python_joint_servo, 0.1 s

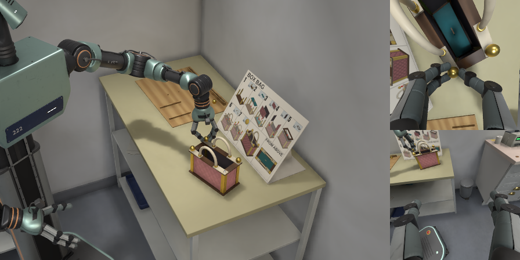R joints -21 46 136 70 -48 60, 411 -152 216, 50 71 -50, 82 -58 0, 126, tips 0 -75 146, 12 74 147, -12 74 147. L joints 3 61 96 62 -87 51, 462 505 137, 15 -3 -99, -70 -71 -8, 12, tips 0 14 144, 12 -15 146, -12 -15 146. Torso joints 804. Base. Camera 1192 -638 1251, -44 65 -62, 82 57 1
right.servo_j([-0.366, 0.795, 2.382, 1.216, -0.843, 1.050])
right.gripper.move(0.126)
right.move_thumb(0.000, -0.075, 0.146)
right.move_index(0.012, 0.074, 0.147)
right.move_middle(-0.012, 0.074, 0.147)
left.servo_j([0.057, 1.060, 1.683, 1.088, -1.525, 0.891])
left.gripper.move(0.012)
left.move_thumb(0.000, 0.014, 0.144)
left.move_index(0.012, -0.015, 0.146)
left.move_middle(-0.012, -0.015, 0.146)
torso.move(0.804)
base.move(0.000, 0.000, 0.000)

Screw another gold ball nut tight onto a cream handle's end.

right.servo_j([-0.366, 0.794, 2.382, 1.217, -0.844, 1.049])
left.servo_j([0.053, 1.064, 1.683, 1.088, -1.518, 0.402])
left.gripper.move(0.000)
left.move_thumb(0.000, 0.006, 0.141)
left.move_index(0.012, -0.007, 0.143)
left.move_middle(-0.012, -0.007, 0.143)
